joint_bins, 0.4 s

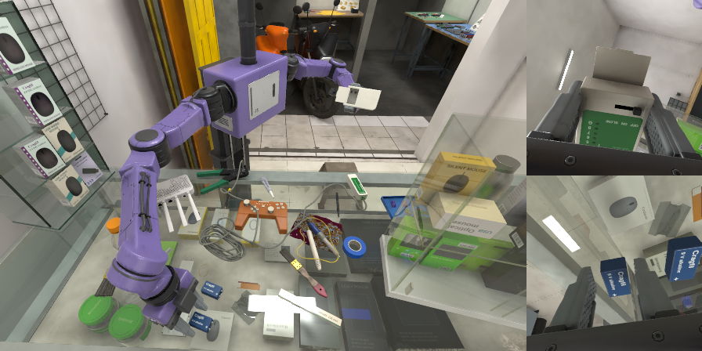R joints 95 79 82 48 -46 -93 -24, 480 -705 1024, 28 10 -96, -32 95 0, 42. L joints 68 66 102 122 56 -42 -41, 463 61 1254, 20 -86 46, 10 -45 -89, 63. Torso joints 813. Base. Camera 716 -752 1608, -46 58 -67, 79 62 -1

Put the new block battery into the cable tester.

133 130 129 134 127 121 132 42 128 128 128 128 128 128 128 144 128 128 128 128
